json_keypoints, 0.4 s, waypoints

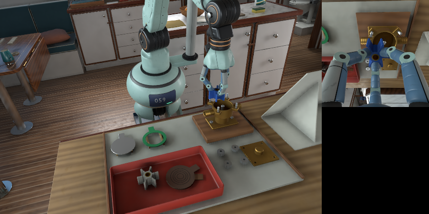R 441 111 176, 0 0 -100, 51 86 -1, 20, tips 0 -17 146, 15 8 146, -16 9 147. Base. Camera 1073 -208 593, -81 15 -56, 24 97 -8
{"arm": {"points": [441.2, 111.7, 296.0, 430.6, 94.1, 176.1, 450.8, 128.1, 175.9], "thumb": [0.0, -17.3, 146.2], "index": [15.2, 8.5, 146.1], "middle": [-16.1, 9.4, 146.7]}, "base": [0.0, 0.0, 0.000]}

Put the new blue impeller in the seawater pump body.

{"arm": {"points": [443.4, 135.7, 269.7, 436.6, 125.3, 149.7, 449.4, 146.7, 149.7], "thumb": [0.0, -11.0, 143.7], "index": [7.9, 4.6, 142.7], "middle": [-7.9, 3.7, 142.7]}}
